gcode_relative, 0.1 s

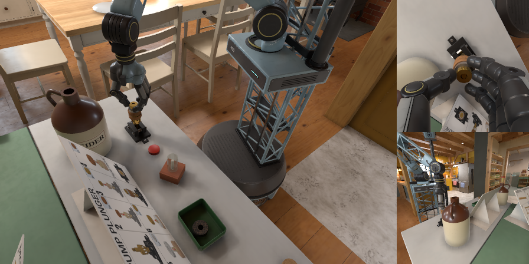R 652 99 162, 0 0 -100, -92 39 0, 26, tips 0 -23 175, 30 15 176, 0 26 179, -30 15 176. Camera 710 849 767, -29 -63 -72, -94 34 7

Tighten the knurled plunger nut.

G91 G1 X0.0 Y0.0 Z0.0 A0.0 B0.0 C0.0 S10.9
M100 (thumb) 0.0 -2.7 0.9
M100 (middle) 0.0 3.2 0.8
M100 (ring) 0.0 1.2 0.4
